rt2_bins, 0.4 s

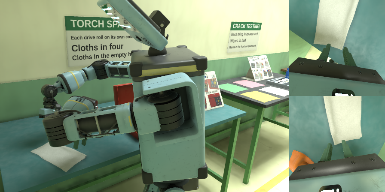R 527 -245 80, -4 19 -98, 54 83 14, 32. L 348 -101 80, 22 0 -97, -54 -83 -12, 41. Base. Camera 97 871 665, -5 -94 -32, -100 4 4

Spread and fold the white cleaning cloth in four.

0 121 124 132 111 127 177 154 143 148 129 122 143 177 152 128 128 128
